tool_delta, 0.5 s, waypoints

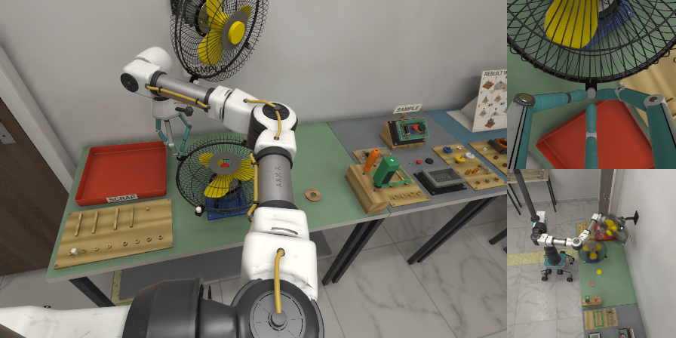R -222 616 666, 7 100 -3, -78 4 -63, 13, tips 0 -13 199, 11 7 199, -11 6 199. Base. Camera 1601, 4 72 69, 100 -6 0

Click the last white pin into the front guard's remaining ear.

R500501484500500500508t500496500i503502500m496503500 B500500500
